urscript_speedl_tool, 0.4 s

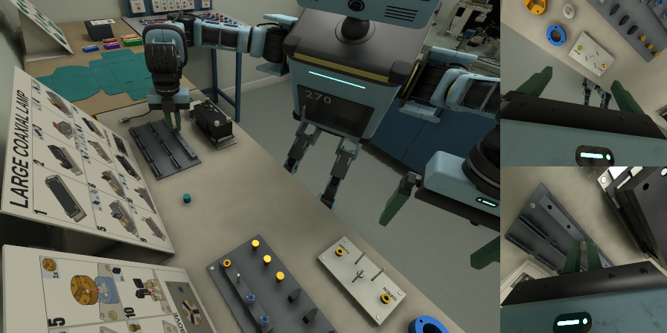R -210 458 629, -1 100 0, 99 1 13, 13. L 275 300 177, 0 100 0, -85 0 52, 110. Base. Camera 1349, 4 70 71, 100 -6 0

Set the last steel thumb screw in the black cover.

speedl(in_tool([0.000, 0.000, -0.099, 0.00, 0.00, -0.01]), a=5) # right
rq_move(254) # right
speedl(in_tool([0.000, 0.000, 0.000, 0.00, 0.00, 0.00]), a=5) # left
rq_move(0) # left
set_base([0.000, 0.000, 0.000])
